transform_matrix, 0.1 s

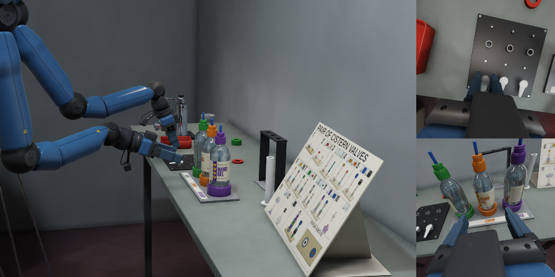R 573 17 934, 94 0 -35, 0 -100 1, 85. L 644 369 883, 34 0 -94, 0 -100 0, 22. Base. Camera 237 -1655 1383, 25 94 -23, 97 -25 2
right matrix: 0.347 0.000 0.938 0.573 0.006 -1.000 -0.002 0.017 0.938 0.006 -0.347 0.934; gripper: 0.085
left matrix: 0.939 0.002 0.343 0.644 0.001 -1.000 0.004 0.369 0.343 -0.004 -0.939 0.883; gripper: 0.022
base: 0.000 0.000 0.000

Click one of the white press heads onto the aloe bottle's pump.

left matrix: 0.940 0.003 0.342 0.648 0.001 -1.000 0.004 0.353 0.342 -0.004 -0.940 0.927; gripper: 0.013
